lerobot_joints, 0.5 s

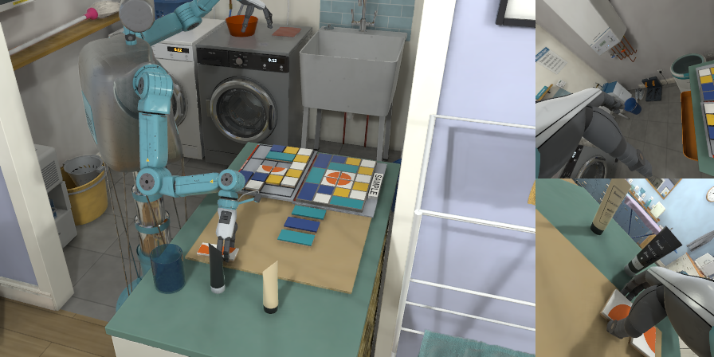R joints -17 18 52 105 -11 -102 80, 95 -639 29, 0 0 -100, -66 -75 0, 51, tips 15 14 124, 21 79 125, 4 80 126. L joints 103 9 -55 73 55 -108 49, 538 62 497, 0 0 -100, -100 0 0, 96, tips 15 12 123, 21 -106 124, 4 -106 125. Torso joints 498. Base. Camera -360 -1849 1084, 38 77 -52, 89 -45 -1
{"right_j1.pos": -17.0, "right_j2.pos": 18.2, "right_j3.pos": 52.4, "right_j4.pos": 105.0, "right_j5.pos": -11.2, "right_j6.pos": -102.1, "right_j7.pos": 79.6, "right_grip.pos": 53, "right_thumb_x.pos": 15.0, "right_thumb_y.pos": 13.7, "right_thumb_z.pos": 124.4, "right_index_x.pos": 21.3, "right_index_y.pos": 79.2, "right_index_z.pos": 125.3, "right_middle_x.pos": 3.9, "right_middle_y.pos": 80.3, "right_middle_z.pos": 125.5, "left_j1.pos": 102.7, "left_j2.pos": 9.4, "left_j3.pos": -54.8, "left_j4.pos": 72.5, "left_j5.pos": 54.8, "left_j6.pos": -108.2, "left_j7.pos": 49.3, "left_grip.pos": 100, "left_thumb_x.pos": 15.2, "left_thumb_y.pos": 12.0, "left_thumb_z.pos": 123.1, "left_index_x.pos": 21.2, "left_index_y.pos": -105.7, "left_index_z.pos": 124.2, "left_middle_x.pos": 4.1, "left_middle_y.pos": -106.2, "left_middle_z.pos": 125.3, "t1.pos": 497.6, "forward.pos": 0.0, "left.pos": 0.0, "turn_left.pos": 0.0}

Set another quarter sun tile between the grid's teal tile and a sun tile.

{"right_j1.pos": -17.7, "right_j2.pos": 17.3, "right_j3.pos": 44.7, "right_j4.pos": 118.7, "right_j5.pos": -13.1, "right_j6.pos": -108.6, "right_j7.pos": 74.7, "right_grip.pos": 35, "right_thumb_x.pos": 16.1, "right_thumb_y.pos": 29.9, "right_thumb_z.pos": 122.3, "right_index_x.pos": 20.5, "right_index_y.pos": 66.1, "right_index_z.pos": 124.2, "right_middle_x.pos": 3.9, "right_middle_y.pos": 73.0, "right_middle_z.pos": 124.2, "left_j1.pos": 102.7, "left_j2.pos": 9.4, "left_j3.pos": -54.8, "left_j4.pos": 72.5, "left_j5.pos": 54.8, "left_j6.pos": -108.2, "left_j7.pos": 49.3, "left_grip.pos": 100, "left_thumb_x.pos": 15.2, "left_thumb_y.pos": 12.0, "left_thumb_z.pos": 123.1, "left_index_x.pos": 21.2, "left_index_y.pos": -105.7, "left_index_z.pos": 124.2, "left_middle_x.pos": 4.1, "left_middle_y.pos": -106.2, "left_middle_z.pos": 125.3, "t1.pos": 497.6, "forward.pos": 0.0, "left.pos": 0.0, "turn_left.pos": 0.0}
